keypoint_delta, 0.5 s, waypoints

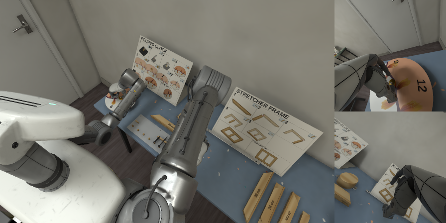R 145 812 366, 32 85 41, 50 -53 69, 41, tips 12 11 130, 16 90 132, 6 47 80, -11 44 72. L -309 950 769, 2 100 0, 99 -2 -12, 17, tips 16 -27 122, 18 -74 123, 7 -47 80, -11 -44 71. Base. Camera 1004, 0 82 57, 100 1 0

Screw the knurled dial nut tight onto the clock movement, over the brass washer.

R501500501501498502497503496t500500500i500500500m500500500r500500500 L507508497482502527509500472t500499500i500500500m500500500r500500500 B500500500
